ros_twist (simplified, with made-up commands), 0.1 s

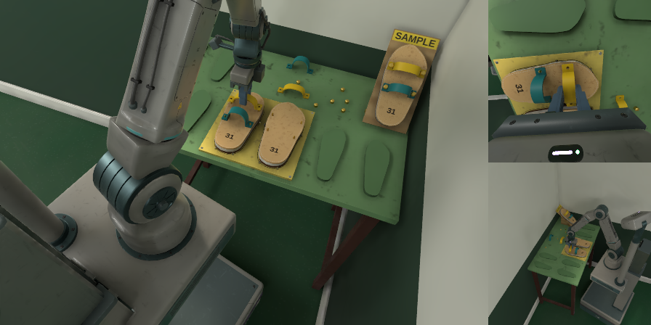R 478 52 69, 0 0 -100, 98 22 0, 21. Base. Camera -94 -294 700, 50 29 -82, 55 -84 3

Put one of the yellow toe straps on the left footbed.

twist: {linear: {x: -0.005, y: -0.003, z: -0.024}, angular: {x: 0.00, y: 0.00, z: 0.00}}
gripper: {position: 0.013}
cmd_vel: {linear: {x: 0.000, y: 0.000}, angular: {z: 0.00}}
